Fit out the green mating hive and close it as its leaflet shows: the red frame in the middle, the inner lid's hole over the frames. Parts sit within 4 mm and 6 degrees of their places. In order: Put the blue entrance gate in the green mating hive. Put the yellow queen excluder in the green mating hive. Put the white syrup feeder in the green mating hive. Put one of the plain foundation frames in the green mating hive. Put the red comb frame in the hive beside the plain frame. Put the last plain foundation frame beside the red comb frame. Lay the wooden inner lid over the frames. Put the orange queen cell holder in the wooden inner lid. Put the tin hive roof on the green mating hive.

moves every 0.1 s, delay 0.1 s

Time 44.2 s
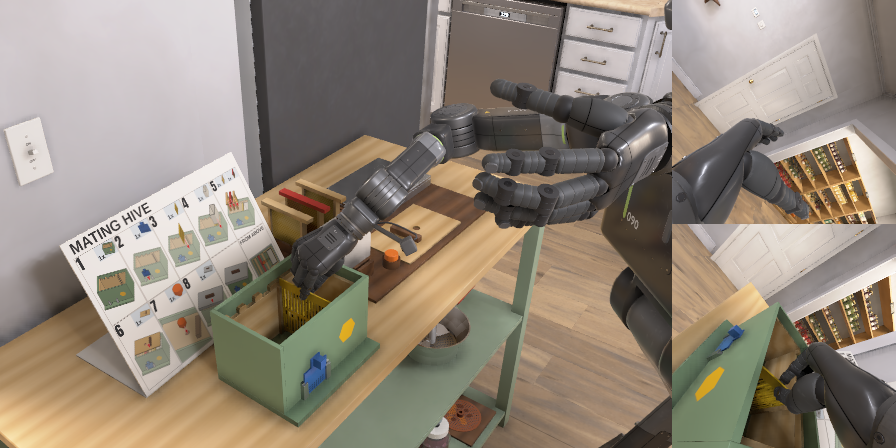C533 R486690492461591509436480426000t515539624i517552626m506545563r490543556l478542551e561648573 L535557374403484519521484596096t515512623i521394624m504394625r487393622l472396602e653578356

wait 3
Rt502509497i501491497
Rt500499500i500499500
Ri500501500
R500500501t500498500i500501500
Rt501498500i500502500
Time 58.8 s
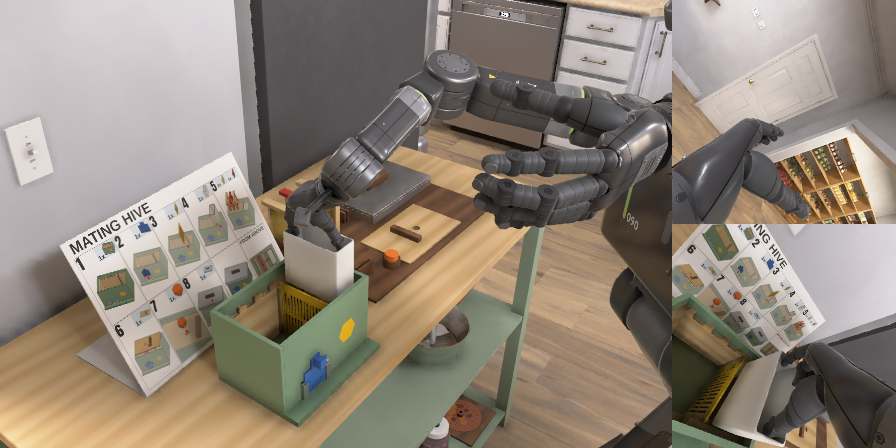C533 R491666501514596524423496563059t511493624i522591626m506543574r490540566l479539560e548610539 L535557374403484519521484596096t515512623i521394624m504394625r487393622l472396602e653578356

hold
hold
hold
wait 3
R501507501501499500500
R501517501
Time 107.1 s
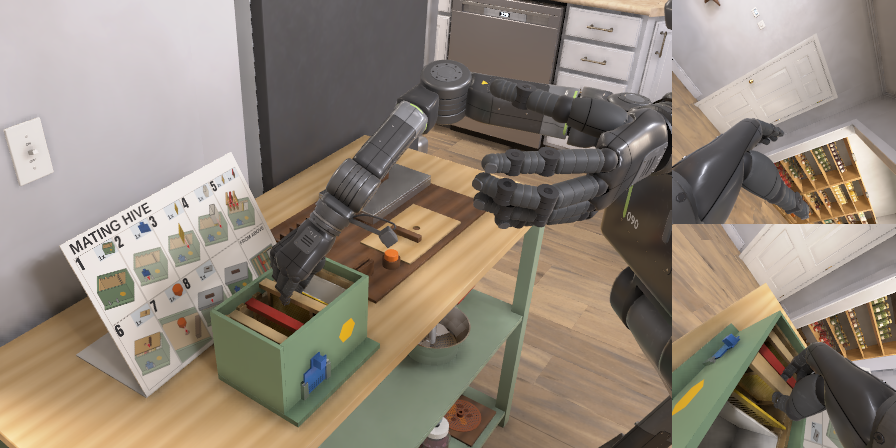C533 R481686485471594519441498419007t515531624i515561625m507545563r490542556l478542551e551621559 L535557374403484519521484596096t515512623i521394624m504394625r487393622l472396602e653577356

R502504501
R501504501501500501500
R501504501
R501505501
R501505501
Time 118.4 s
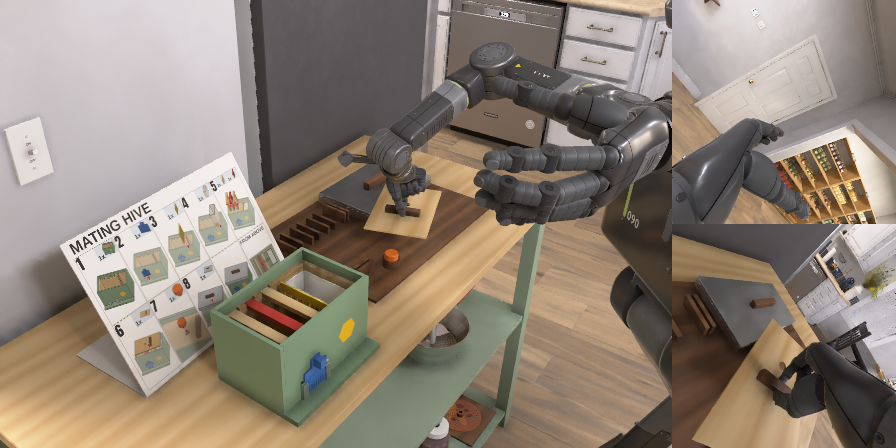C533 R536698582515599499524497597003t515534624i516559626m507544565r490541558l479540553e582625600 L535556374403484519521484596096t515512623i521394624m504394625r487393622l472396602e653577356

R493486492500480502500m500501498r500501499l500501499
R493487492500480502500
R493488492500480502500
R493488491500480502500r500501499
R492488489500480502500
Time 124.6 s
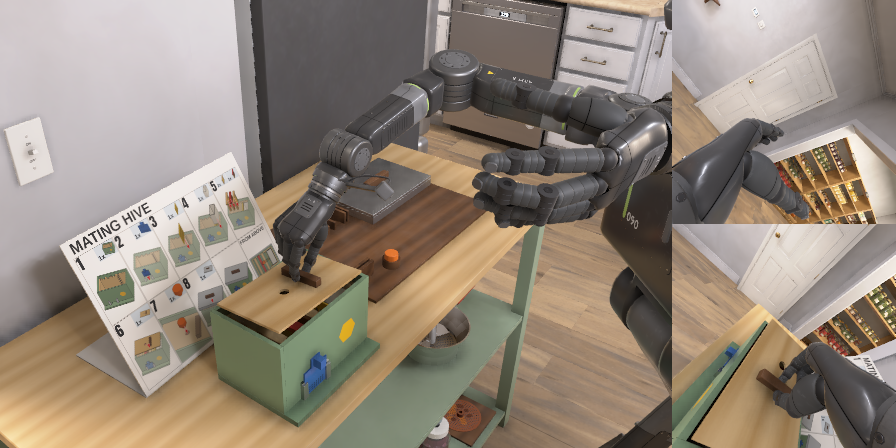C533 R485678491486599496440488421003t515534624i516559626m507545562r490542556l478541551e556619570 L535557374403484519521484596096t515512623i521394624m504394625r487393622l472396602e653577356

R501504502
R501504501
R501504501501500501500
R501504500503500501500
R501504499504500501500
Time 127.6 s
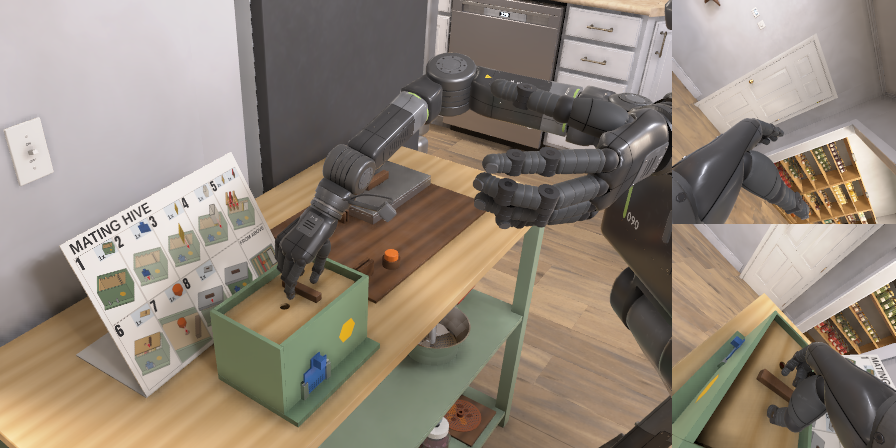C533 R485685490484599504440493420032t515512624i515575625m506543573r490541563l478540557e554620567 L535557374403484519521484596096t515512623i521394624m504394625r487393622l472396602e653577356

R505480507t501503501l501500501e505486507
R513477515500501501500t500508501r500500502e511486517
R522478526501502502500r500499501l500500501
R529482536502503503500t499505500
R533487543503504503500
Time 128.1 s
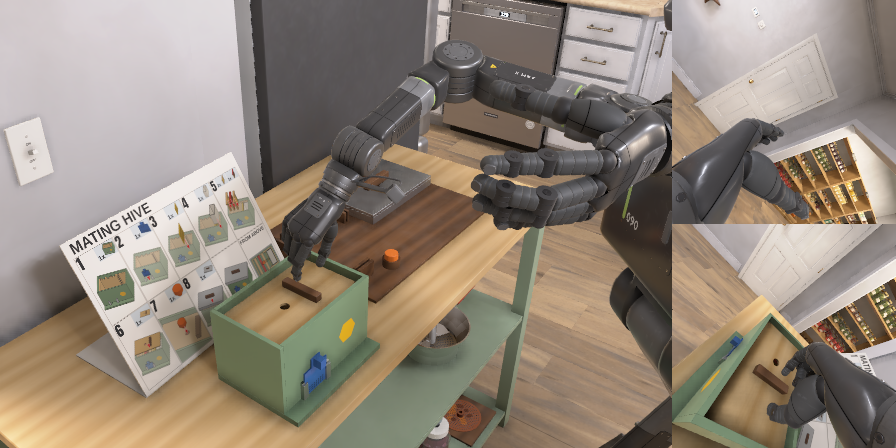C533 R489677496482598505439493421028t516516625i515575625m506543574r490541566l479539559e559615574 L535557374403484519521484596096t515512623i521394624m504394625r487393622l472396602e653578356

R533495545504504504500
R532503545504504504500
R530510545504505503500e537507535
R529517544504505502500e535510529
R527522542504505502500e535513526
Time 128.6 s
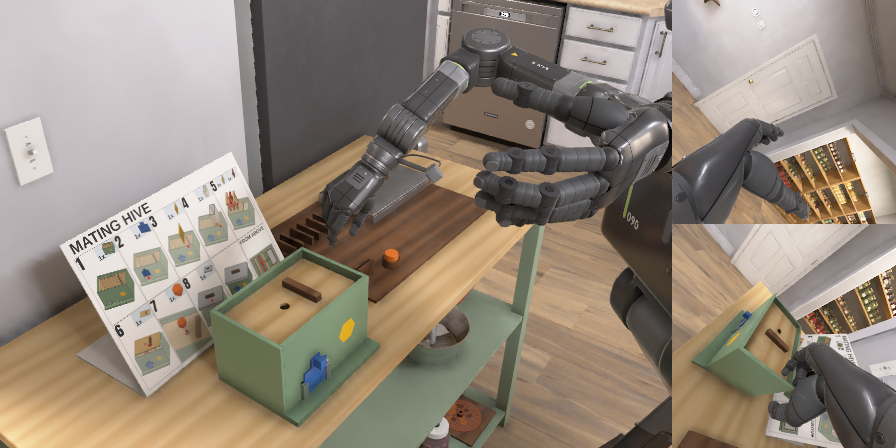C533 R503675516476596511435493425026t515518625i515575625m506543574r490540566l478539560e576615594 L535556374403484519521484596096t515512623i521394624m504394625r487393622l472396602e653578356

R526526541503505502500e536517524
R525528539502506501500
R524530539501506500500
R523532538501506500500
R523533537501505500500
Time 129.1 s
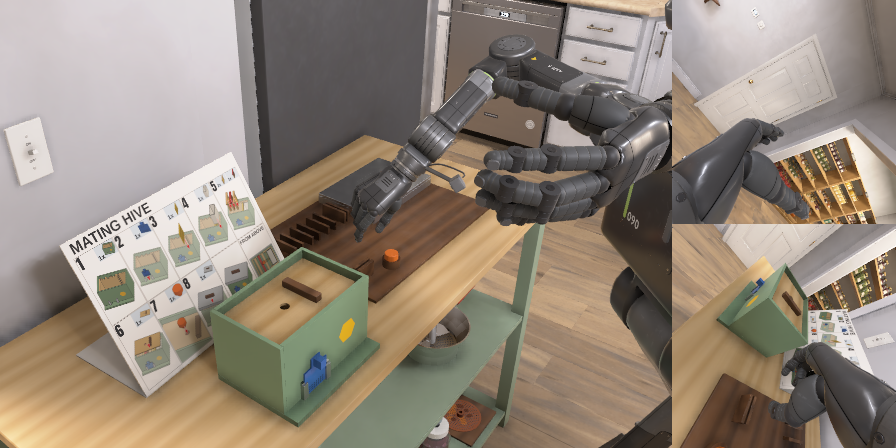C533 R517689540475595519427494432026t515518625i515575625m506543574r490540566l478539560e594623606 L535556374403484519521484596096t515512623i521394624m504394625r487393622l472396602e653577356

R524534536501505499500
R522531532501504499500
R518525525
R512518516501501500500
R505509507
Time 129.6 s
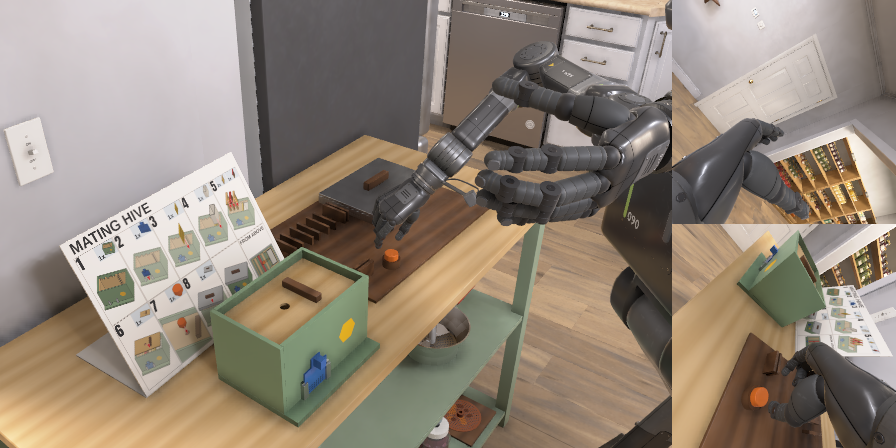C533 R528704557476595522422495437026t515518625i515575625m506543574r490540566l478539560e610628612 L535556375403484519521484596096t515512623i521394624m504394625r487393622l472396602e653578356

hold
hold
hold
hold
hold
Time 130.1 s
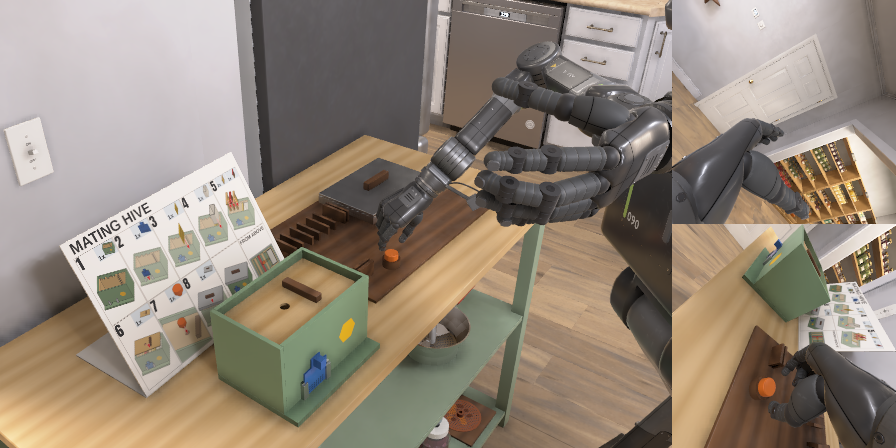C533 R530707559476595522422495437026t515518625i515575625m506543574r490540566l478539560e611629612 L535556374403484519521484596096t515512623i521394624m504394625r487393622l472396602e653578356

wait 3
R498500499
hold
R499500499
hold
hold
R499506499
R499513498
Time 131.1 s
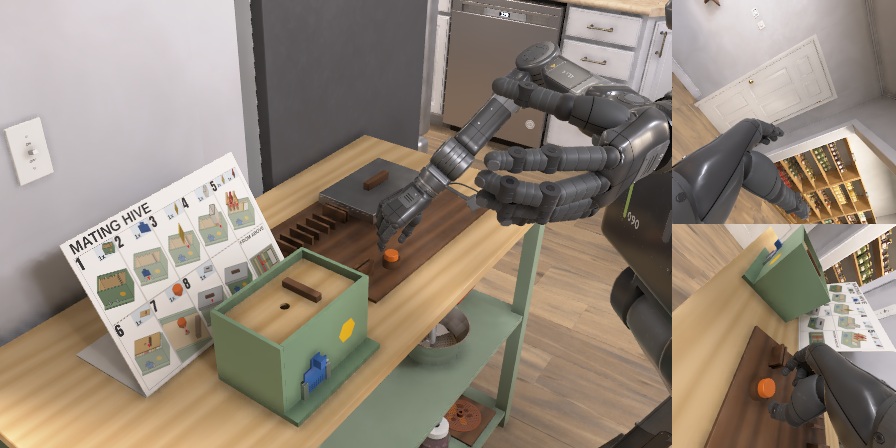C533 R529707559476595522422495437026t515518625i515575625m506543574r490540566l478539560e611629612 L535556374403484519521484596096t515512623i521394624m504394625r487393622l472396602e653578356

R499517499
R499515499
R500509499
hold
R500500500
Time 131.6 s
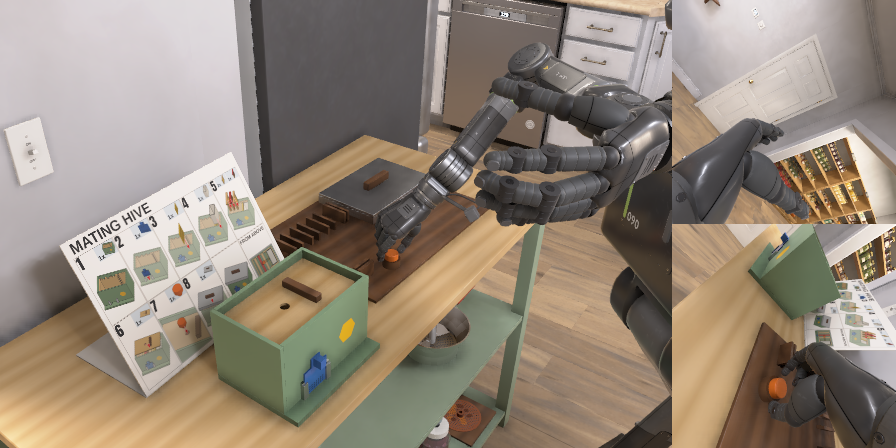C533 R529713558477595522422496437026t515518625i515575625m506543574r490540566l478539560e607629611 L535556374403484519521484596096t515512623i521394624m504394625r487393622l472396602e653578356

hold
hold
Rt500505500i500495500
hold
Rt500505500i500495500
Rt500505500i500495500
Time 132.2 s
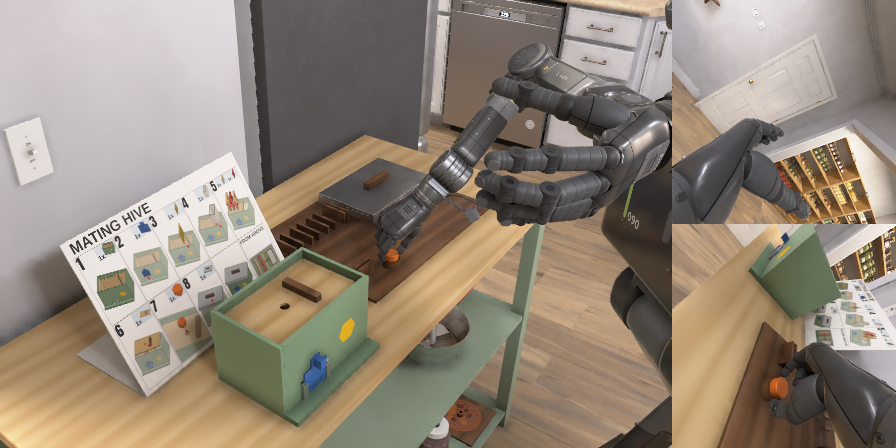C533 R529714558476595522422495437023t515520625i515573625m506543574r490540566l478539560e607629611 L535556374403484519521484596096t515512623i521394624m504394625r487393622l472396602e653578356

Rt500505500i500495500
Rt500505500i500495500
Rt500505500i500495500
Rt500505499i500495499l500500499
Rt501510497i501490497m500500497r500500498l500500497
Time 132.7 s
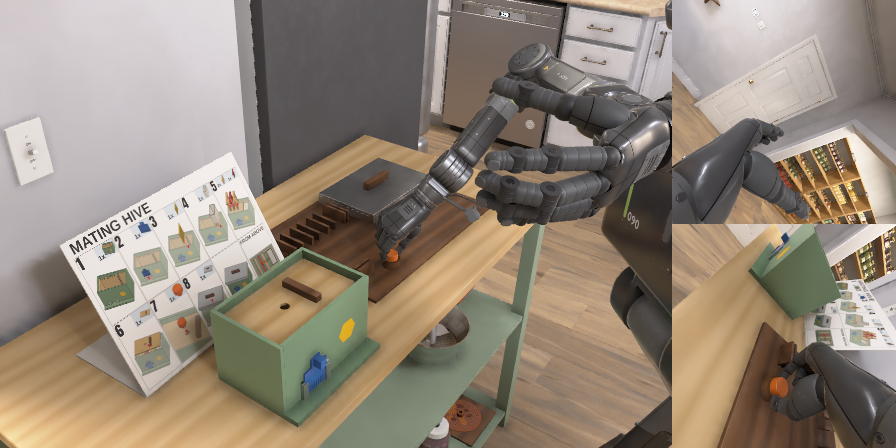C533 R529713558476595522422495437014t515526625i515567626m506543574r490540566l478539560e607629611 L535556374403484519521484596096t515512623i521394624m504394625r487393622l472396602e653578356

Rt501515495i502486495r500500497l501500497
R499495500i502487496m500500497
R499485499t501516496i502486496m500500497r500500497l501501498
R497477496t501515496m500500497r500500497l501500498
R493474490m500500497l500500498
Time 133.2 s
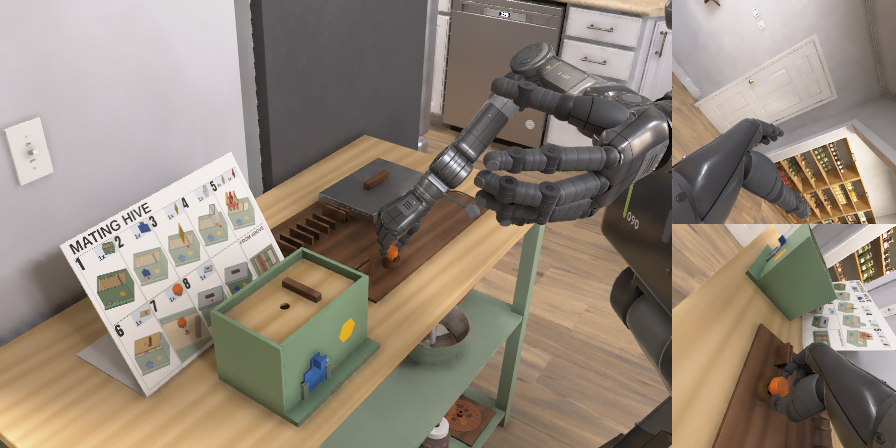C533 R529710558476595522422495437012t515528624i515566625m506543570r491540562l479540556e608629611 L535556374403484519521484596096t515512623i521394624m504394625r487393622l472396602e653578356

R486470480m500500497r500500497l500500498
R479466469501500499500
R474463462m500500497r499501497l500501498
R472463460
R472464459500500499500
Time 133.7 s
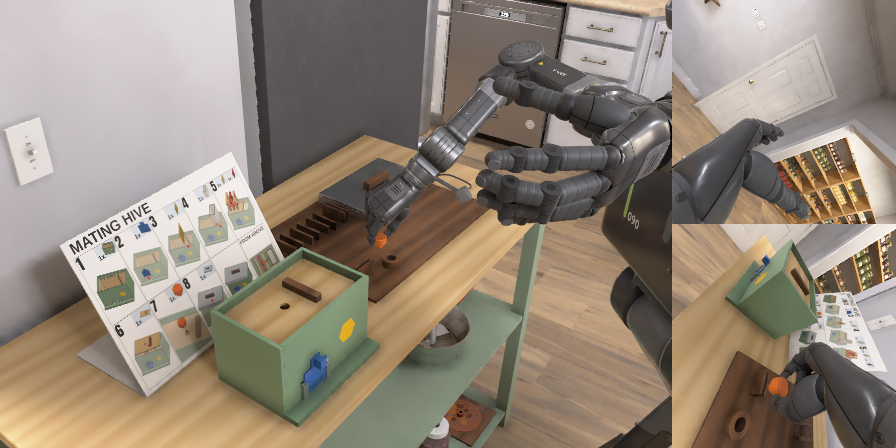C533 R520694545477595523422496437012t515528624i515566625m506543565r490540558l479540553e599627609 L535556374403484519521484596096t515512623i521394624m504394625r487393622l472396602e653577356

R473465458m500501498r500501499l500501499
R473466458500500499500e456480472
R472467458
R472469457m500501499r500501499l500500499
R471472456
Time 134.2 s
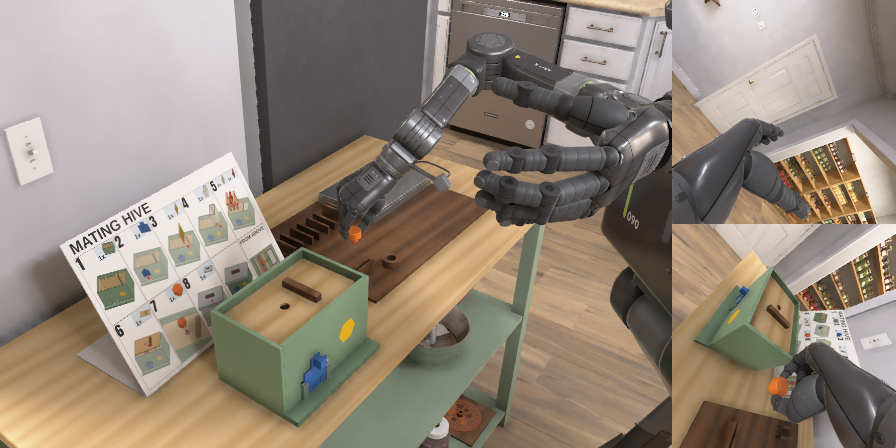C533 R507677524479595523422498437013t515528624i515566625m506544563r490541557l478542551e578618596 L535556374403484519521484596096t515512623i521394624m504394625r487393622l472396602e653577356

R470476455
R469480453e465487456
R469488452e467489452
R468496452499500502500
R468507453
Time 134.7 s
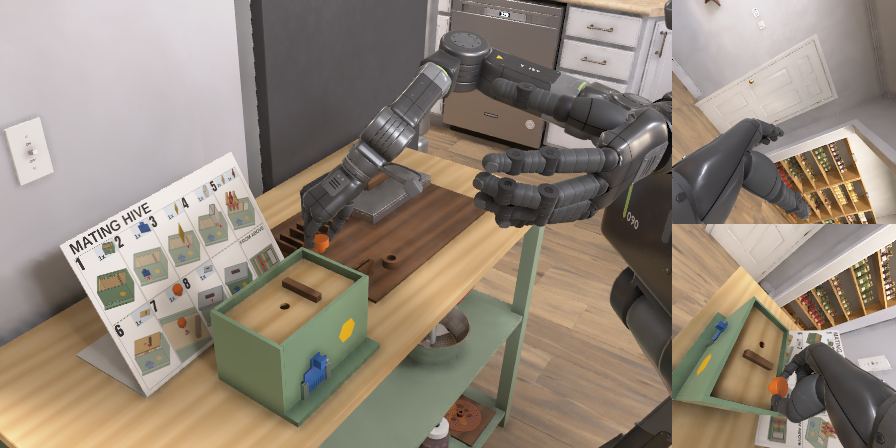C533 R491668500479595523422498437013t515528624i515566625m506545562r490542556l478542551e560611575 L535557374403484519521484596096t515512623i521394624m504394625r487393622l472396602e653577356

R469519456
R473526464
R480528476
R488522488
R496511497e497505492
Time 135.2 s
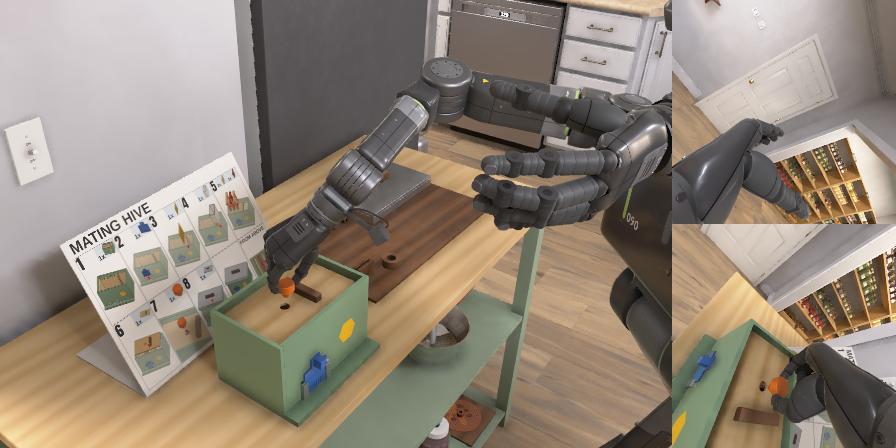C533 R478678481478595523422497437013t515528624i515566625m506545562r490542556l478542551e549617552 L535557374403484519521484596096t515512623i521394624m504394625r487393622l472396602e653577356

R500503501
hold
hold
hold
hold
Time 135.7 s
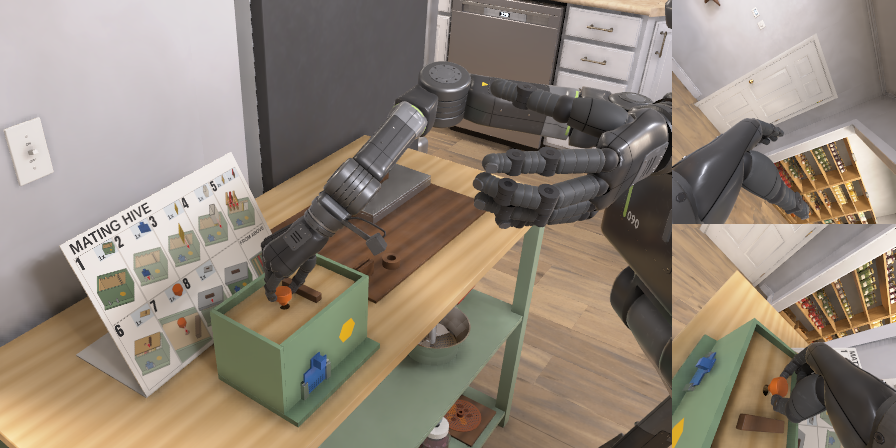C533 R477680480478595523422496437013t515528624i515566625m506545562r490542556l478542551e548619550 L535557374403484519521484596096t515512623i521394624m504394625r487393622l472396602e653577356

hold
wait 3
R502498502
R503498503
R502498503
hold
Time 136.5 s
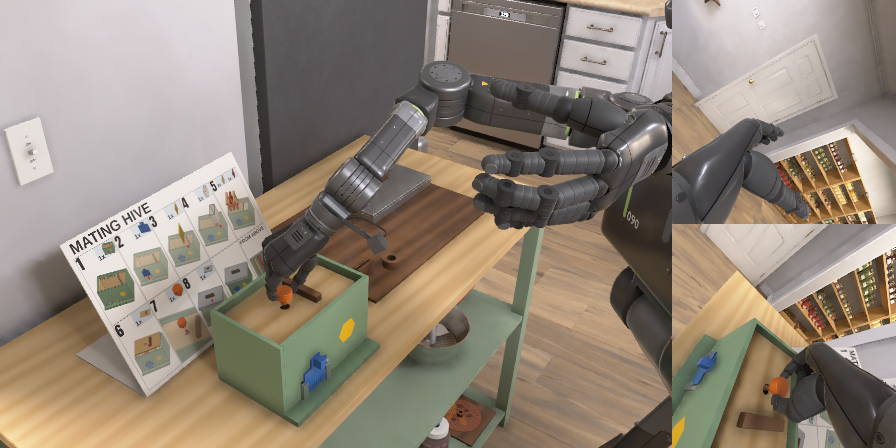C533 R478680481477595522422496437013t515528624i515566625m506545562r490542556l478542551e549619551 L535557374403484519521484596096t515512623i521394624m504394625r487393622l472396602e653577356

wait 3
R501501501
R501503502
R501505502
R501504502
R501504502
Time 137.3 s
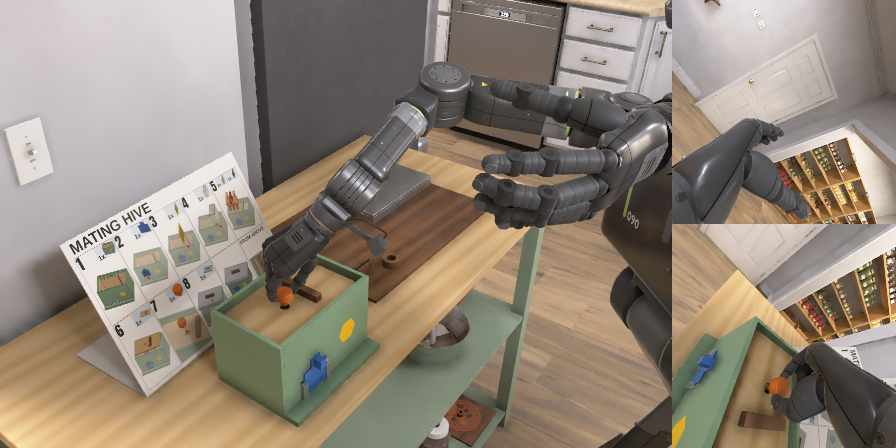C533 R478681481477595522422496437013t515528624i515566625m506545562r490542556l478542551e549619551 L535557374403484519521484596096t515512623i521394624m504394625r487393622l472396602e653577356

R501504502
R501505502
R501504501
R501504501
R501504501
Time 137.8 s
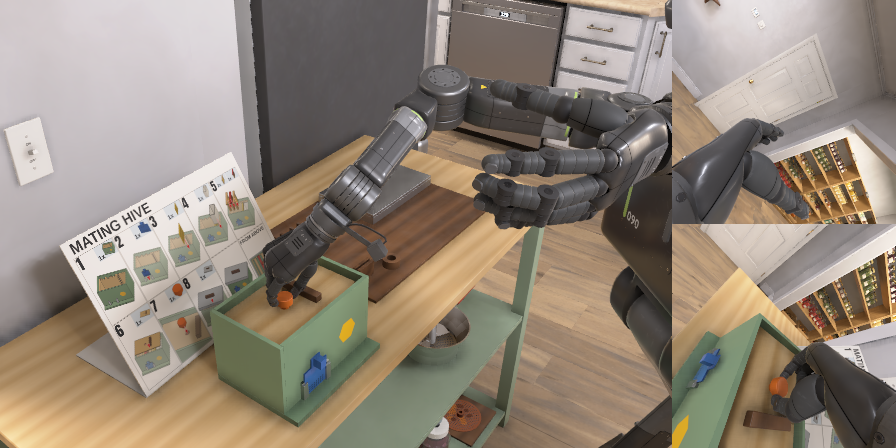C533 R478684481478595522422496437013t515528624i515566625m506545562r490542556l478542551e548621551 L535557374403484519521484596096t515512623i521394624m504394625r487393622l472396602e653577356

R501504501
R501503501
hold
R500499501
hold
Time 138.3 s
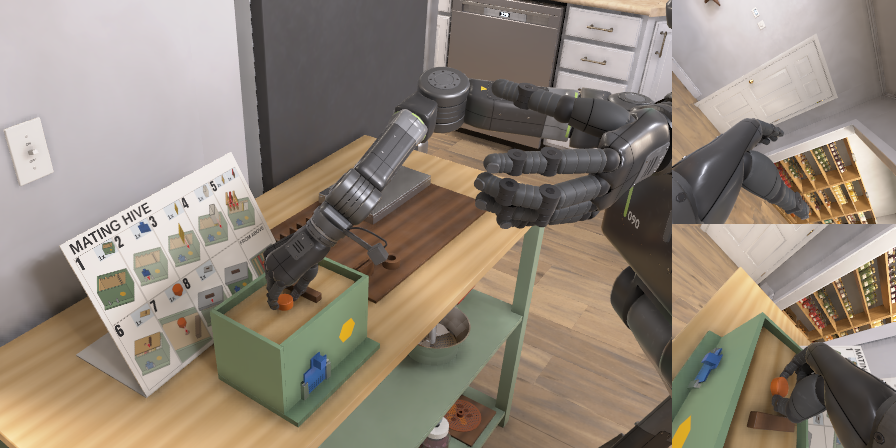C533 R478685481477595523422496437013t514528624i515566625m506545562r490542556l478542551e548622551 L535557374403484519521484596096t515512623i521394624m504394625r487393622l472396602e653577356

hold
hold
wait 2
Rt502512497i501488497r500501500
Rt501504499i501495499
Rt500499500i500501500r500499500
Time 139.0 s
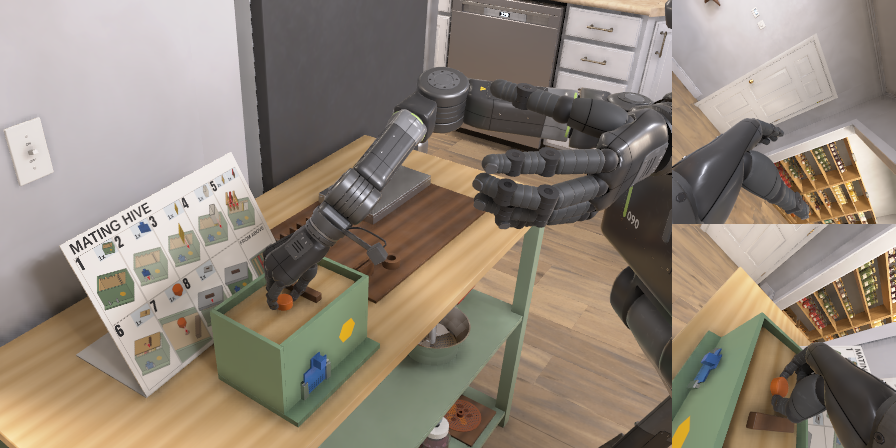C533 R478685481477595523422496437013t514528624i515566625m506545562r490542556l478542551e548622551 L535557374403484519521484596096t515512623i521394624m504394625r487393622l472396602e653577356

Rt500499500r500499500
Rt500498500i500501500
Rt500497500i500502500
Rt500494500i500505500m500500501r500500501l500500501
Rt501492500i500505500m500499505r500500503l500499503
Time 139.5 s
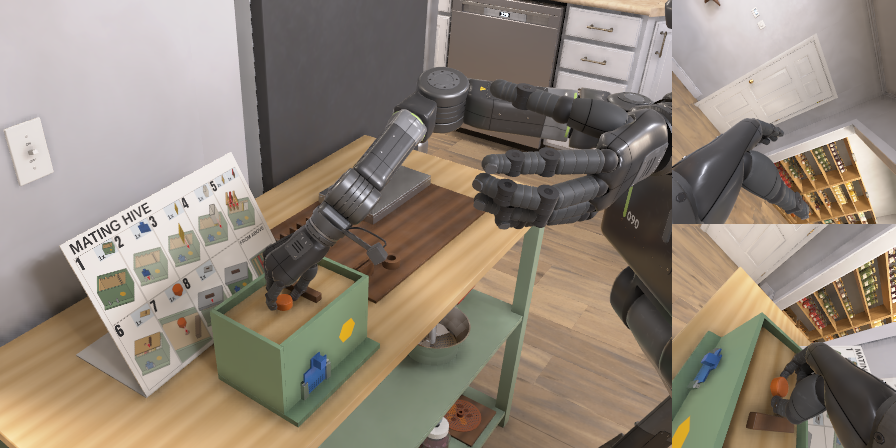C533 R478685481477595523422496437017t514525624i515569625m506545562r490542556l478542551e548622551 L535557374403484519521484596096t515512623i521394624m504394625r487393622l472396602e653577356

Rt501493500m500498507r500499503l501497504
Rt502495500m500498508r500499506l501498505
Rm500500506l501500503
R501492502m500500504r500499504l500500502
R501484501t501498501r500500502l500500502
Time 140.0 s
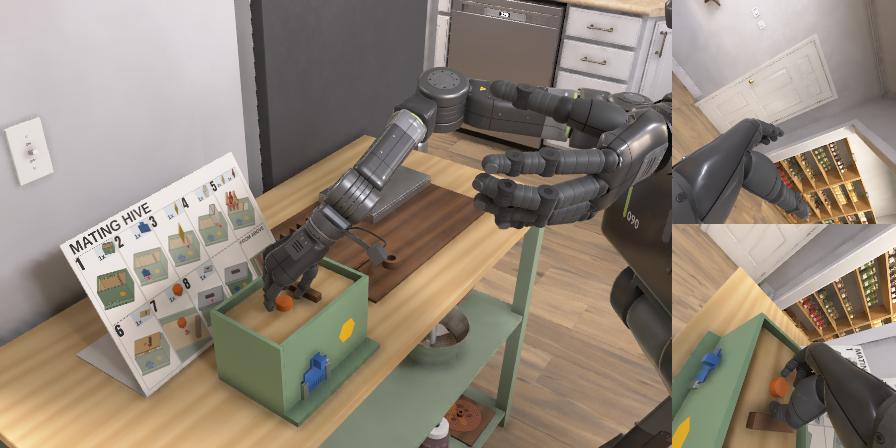C533 R478685481477595523422496437025t514518624i515574625m506543571r490541562l479539556e548622551 L535557374403484519521484596096t515512623i521394624m504394625r487393622l472396602e653577356

R501476501t500500501m500500502r500500502
R501474501t500502500r500500502l500500502
R501481501t500503500
R501491501
R501498501
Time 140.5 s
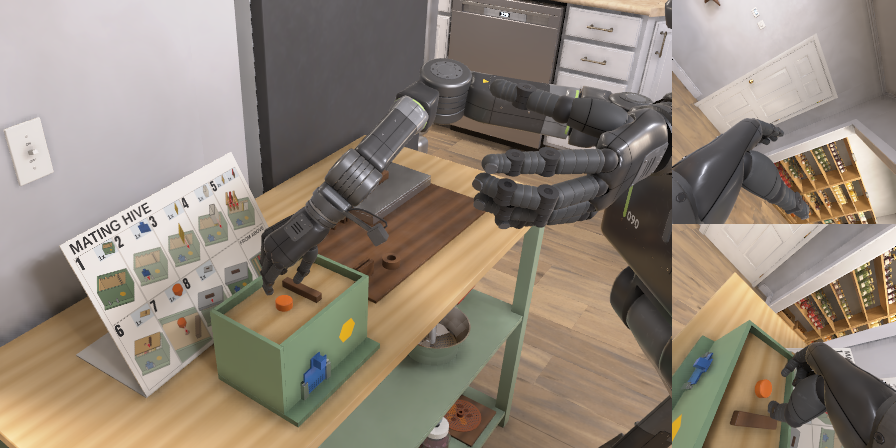C533 R478675481477595522422496437025t516518624i515574625m506543574r490540566l478539559e549617552 L535557374403484519521484596096t515512623i521394624m504394625r487393622l472396602e653577356

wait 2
Rt499499500i500502500
Rt499493501i501509501m499501509
Rt499483501i504519501m498510530
Rt500475500i506524500m498538546
Rt500476498i506521498m500552539
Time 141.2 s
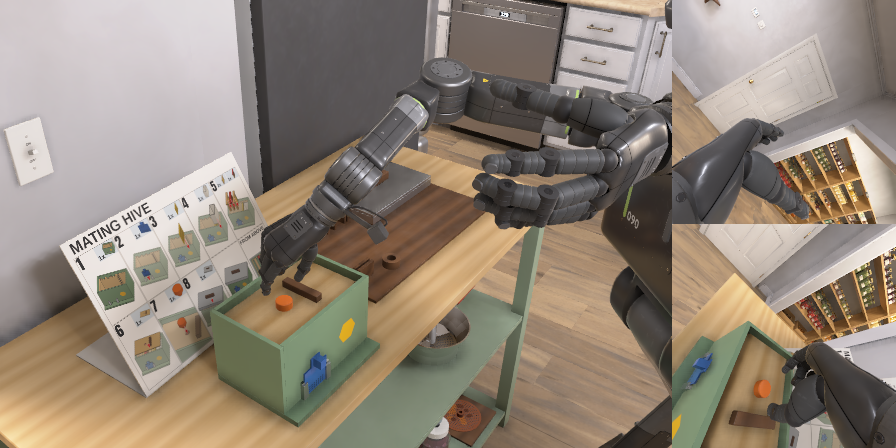C533 R478675481477595523422496437032t515515625i516581626m506543581r490540566l478539559e549617552 L535557374403484519521484596096t515512623i521394624m504394625r487393622l472396602e653577356

Ri505512497m502549517
Rm502528502
Rm501513499
hold
R502497504t500504501i500497500m500493500
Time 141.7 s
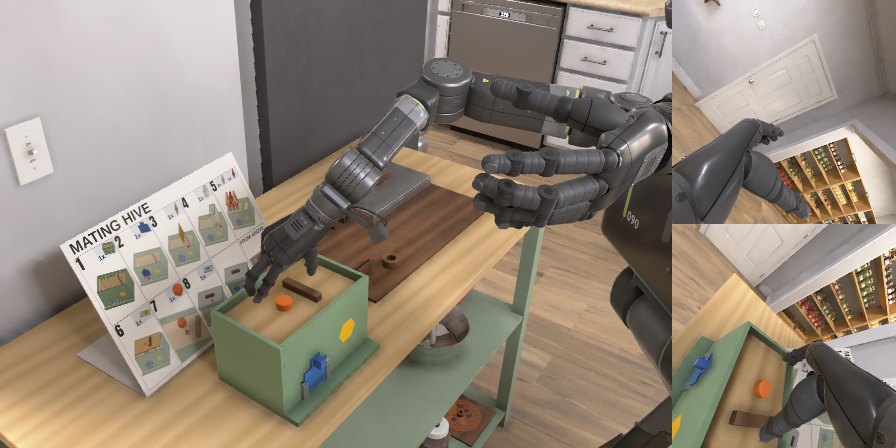C533 R478675481477595523422496437096t515488623i523602625m506605625r490540566l478539559e549617552 L535557374403484519521484596096t515512623i521394624m504394625r487393622l472396602e653577356

R503492508t500510501i500492500m500488500
R505490518500501500500t500514501i500492499m500488500
R510492534499503500500t500513500m500488500e511494530
R514496547498505500500t500512500i501493499m500488500e516495540
R516499554497508499500t500512500i501488500m500488500e521497545
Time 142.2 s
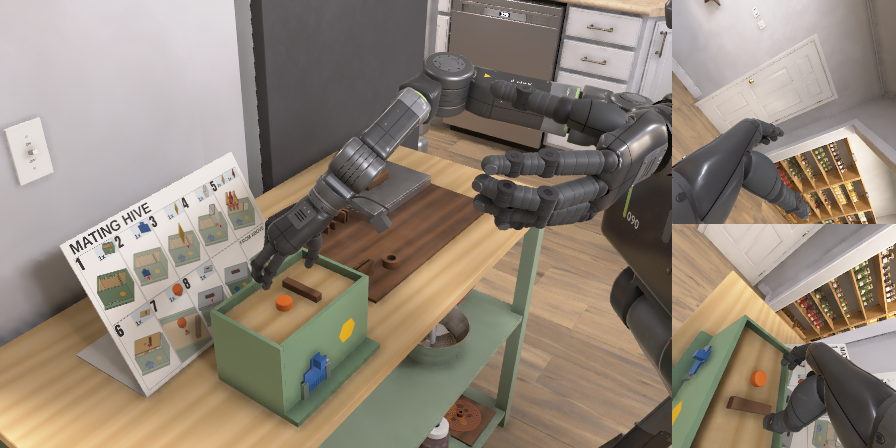C533 R480673488478595523421496439074t515502624i523592625m506592625r490540566l478539559e551616558 L535557374403484519521484596096t515512623i521394624m504394625r487393622l472396602e653577356

R516501556496511498500t500513500i500487500m500488500e523502544
R515502556495513498500t500510500i500489500m500495500e525504542
R515503554494514499500t500503500i500495500m500495500e528505541
R515504555494515499500t500502500i500497500e530507539
R516504555494515500500t500502500i500498500m500497500l501500500e532508537
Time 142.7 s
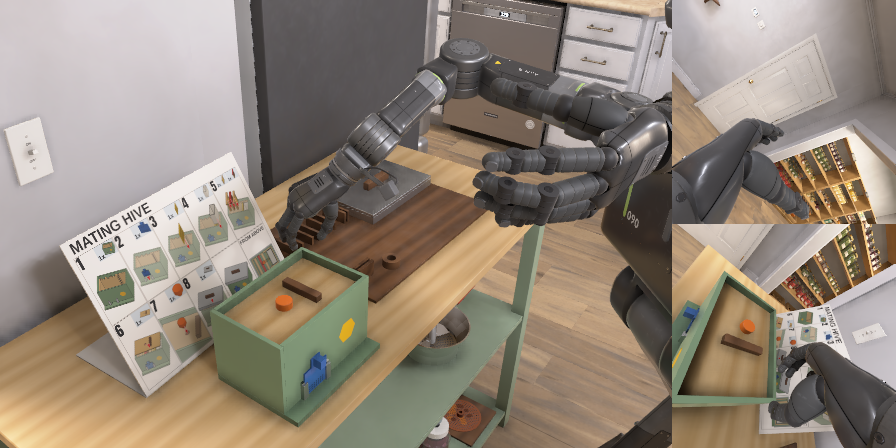C533 R487674515483597519411493455043t515518624i524576625m506577625r490540566l478539559e563616580 L535557374403484519521484596096t515512623i521394624m504394625r487393622l472396602e653577356

R516505554494514500500t501500500i500499500m500499500e533506533
R516506555494514500500t500503500i500498500m500498500
R516508555494515500500t500501500i499500500m501500500
R516507555494515501500i500501500
R516508554494514501500t500499500i500501500m500501500
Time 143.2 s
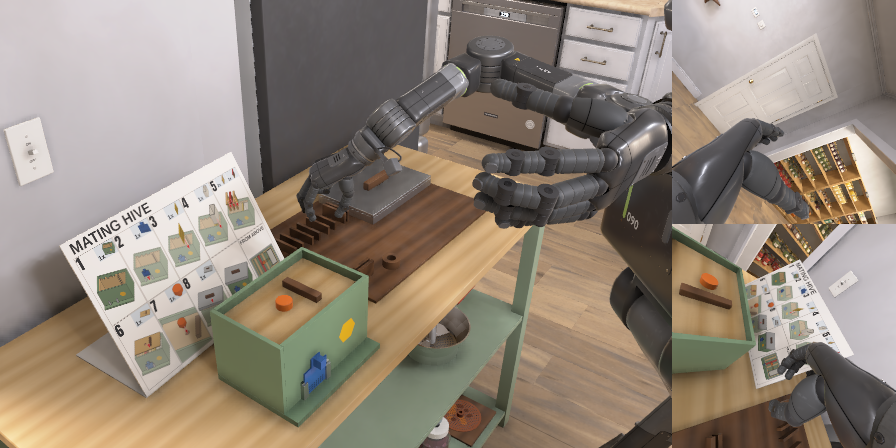C533 R495677543487598511403489480038t515520624i524574625m506573625r490540566l479539559e580621598 L535557374403484519521484596096t515512623i521394624m504394625r487393622l472396602e653578356

R516509553495514501500
R516509553495515501500
R516510554495515502500
R516510553494514502500
R517511553495514502500
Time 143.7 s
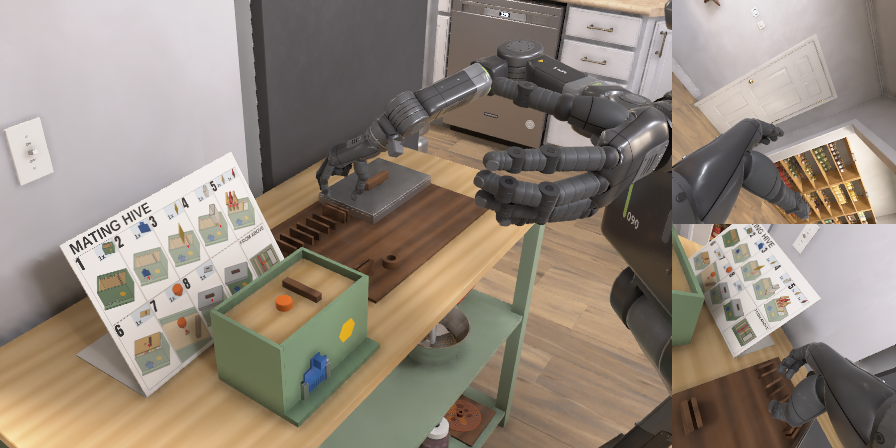C533 R502681570487599505401486507040t515519624i524575625m506574625r490540566l479539559e599625608 L535556374403484519521484596096t515512623i521394624m504394625r487393622l472396602e653578356

R516511552495514503500
R516513552495515503500
R517513552495515503500
R517513552496515503500
R517514552496514504500
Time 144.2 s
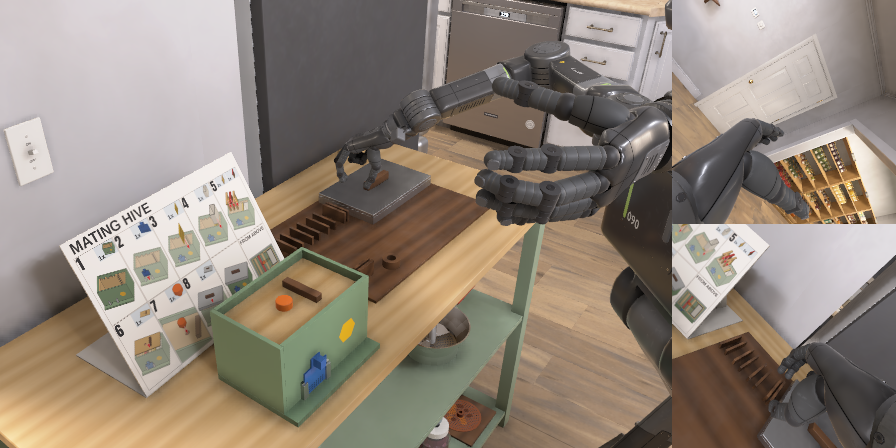C533 R510688597482598499407484533040t515519624i524575625m506574625r490540566l479539559e615628613 L535556375403484519521484596096t515512623i521394624m504394625r487393622l472396602e653578356

R517515551496514504500
R518516551496514504500
R517516550497512503500e514503500 Le500500499
R517517550498510503500e510503500
R515516545499507502500e506502500
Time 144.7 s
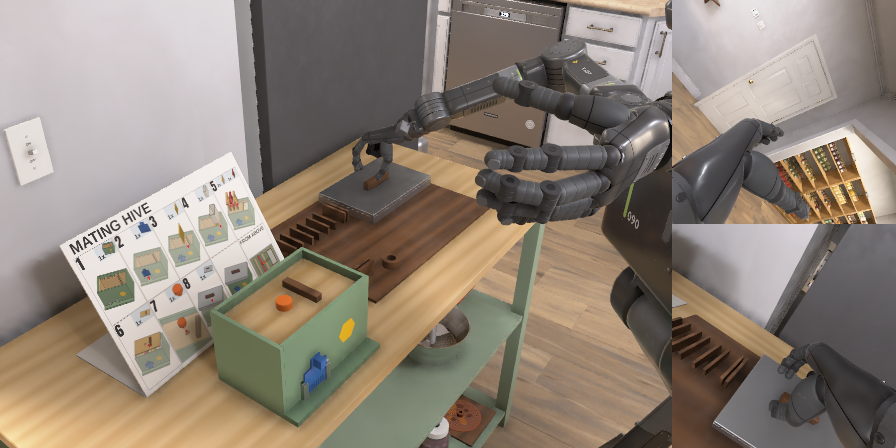C533 R519696623476597497418482555040t515519624i524575625m506574625r490540566l479539559e625628614 L535556375403484519521484596096t515512623i521394624m504394625r487393622l472396602e653578356

R513516536499504501500
R509511524
R504504512
hold
hold
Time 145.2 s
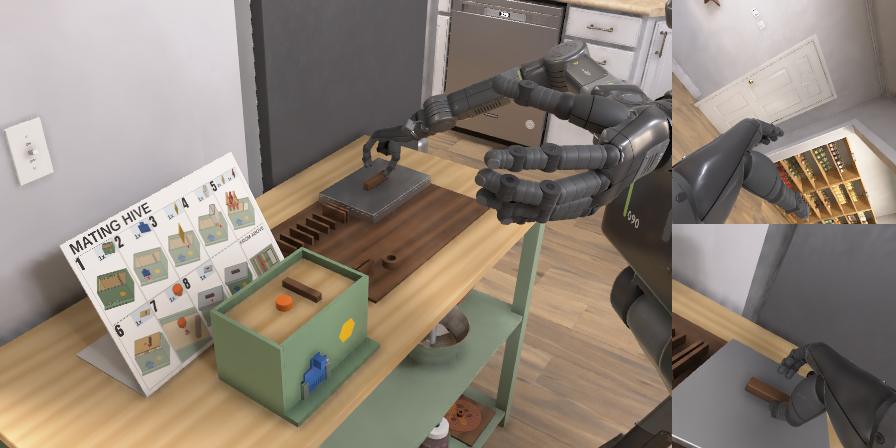C533 R524703640474596497423481560040t515519624i524575625m506574625r490540566l479539559e626628614 L535556375403484519521484596096t515512623i521394624m504394625r487393622l472396602e653578356

R499499498
hold
hold
hold
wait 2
R498499497
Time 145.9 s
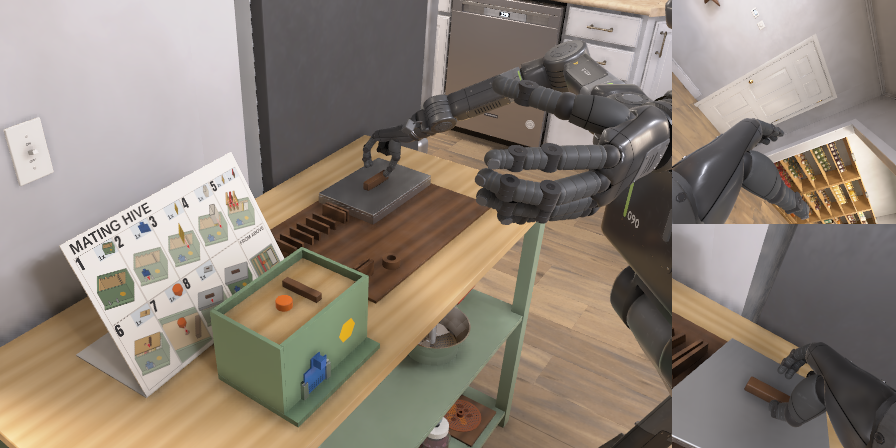C533 R524703640474596497423481560040t515519624i524575625m506574625r490540566l479539559e626628614 L535556375403484519521484596096t515512623i521394624m504394625r487393622l472396602e653578356

R497499496
hold
hold
hold
R499506499
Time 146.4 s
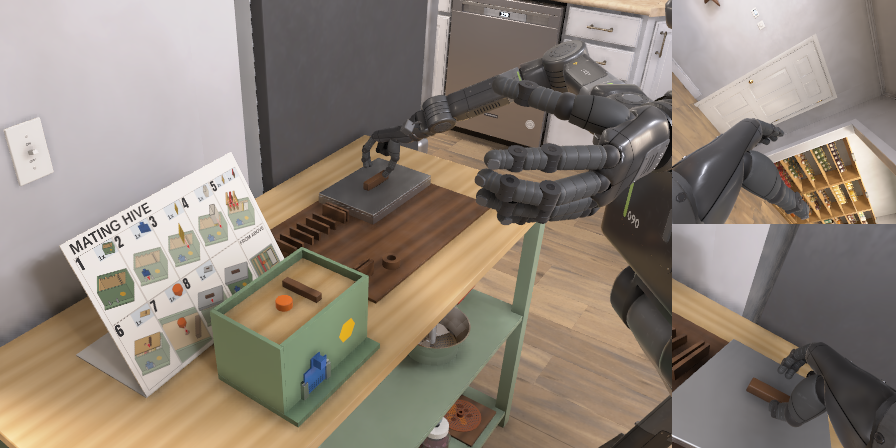C533 R524703639474596497423481560040t515519624i524575625m506574625r490540566l479539559e625628614 L535556375403484519521484596096t515512623i521394624m504394625r487393622l472396602e653577356

R498513498
R498517498
R498515499
R499509499
hold
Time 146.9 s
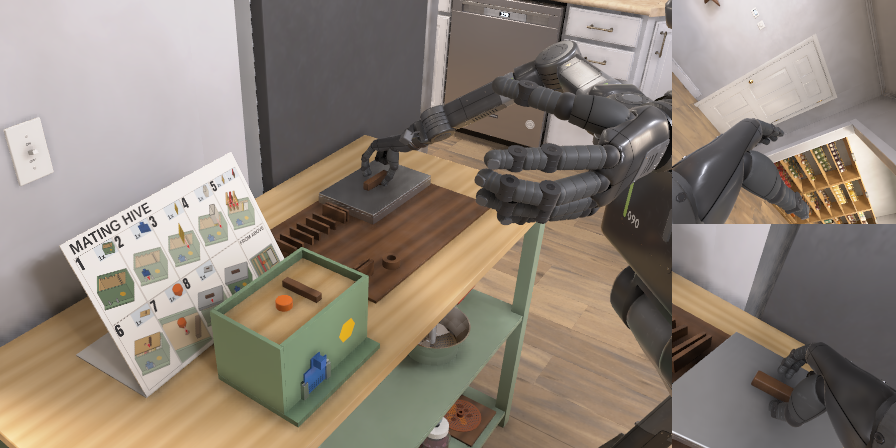C533 R523709639474596497423481560040t515519624i524575625m506574625r490540566l479539559e622629613 L535556375403484519521484596096t515512623i521394624m504394625r487393622l472396602e653578356

R500500499
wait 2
Rt500505500i500495500m500495500
hold
Ri500495500m500495500
Rt500504500i500495500m500495500
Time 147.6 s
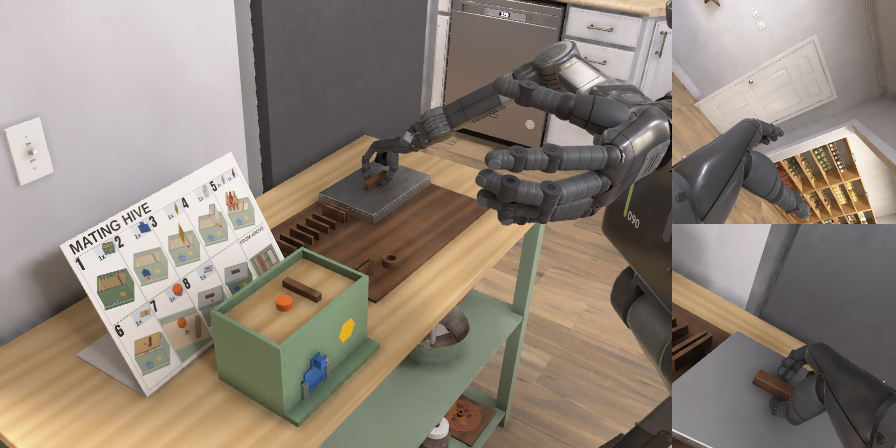C533 R523710638474596497423481560035t515522624i524572625m506572625r490540566l479539559e621629613 L535556375403484519521484596096t515512623i521394624m504394625r487393622l472396602e653578356

Rt500504500i500495500m500495500
Rt500504500i500495500m500495500
Rt500504500i500495500m500495500
Rt500504500i500495500m500495500
Rt500504500i500495500m500495500
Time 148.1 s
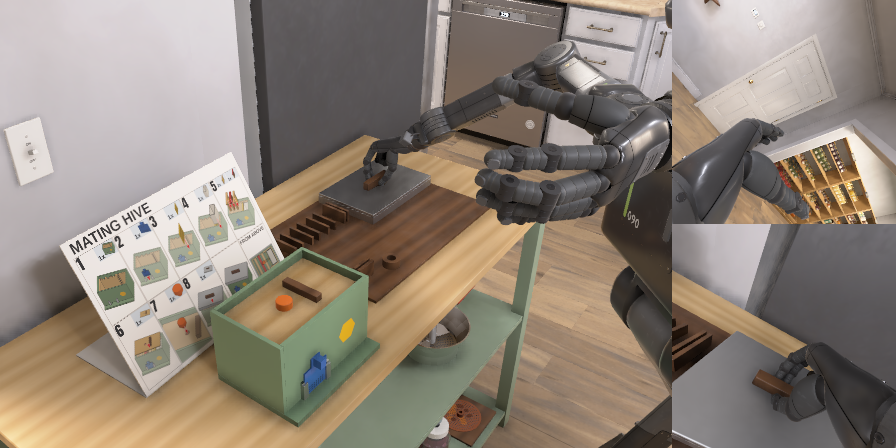C533 R523710639474596497423481560019t515529624i524563625m506563625r490540566l479539559e621629613 L535556375403484519521484596096t515512623i521394624m504394625r487393622l472396602e653578356

Rt500499500i500495500m500495500
Rt500504499i500498499m500498499
Rt501513496i499495498m500495497r500500498l500500499
Rt502521494i498492497m499493496r500500497l500500497
Rt502521493i498491497m499492496
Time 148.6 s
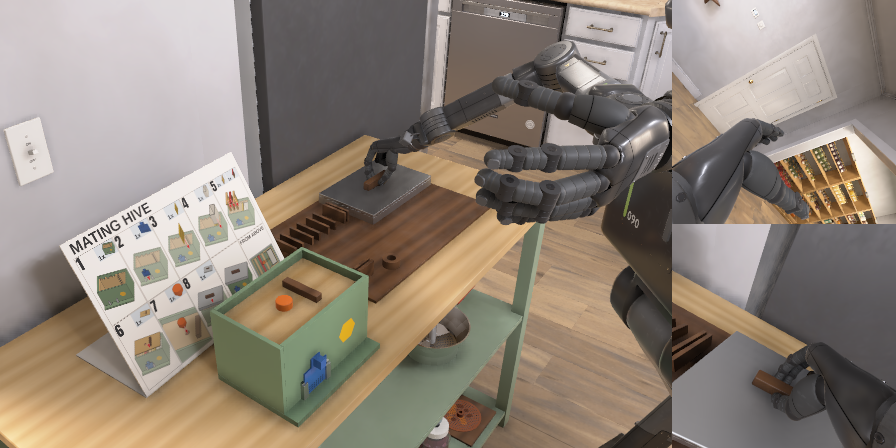C533 R523710638474596497423481560014t515530624i524560625m506559625r490540565l479539558e621629613 L535556375403484519521484596096t515512623i521394624m504394625r487393622l472396602e653578356

R499492499t502521493i498490497m499491496r500500497l501500497
R499481499t502520493r500500497
R498465496l501501498
R497451491i499490496r499500497l500500498
R494445483
